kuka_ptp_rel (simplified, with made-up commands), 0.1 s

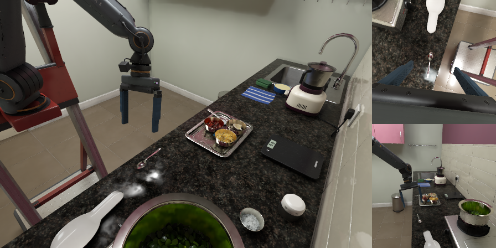R joints -36 11 118 -25 55 -47, 481 198 149, 19 -29 -94, -98 -17 -15, 128. Torso joints 612. Camera 933 -148 565, -47 66 -59, 78 62 6

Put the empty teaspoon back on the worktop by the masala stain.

END
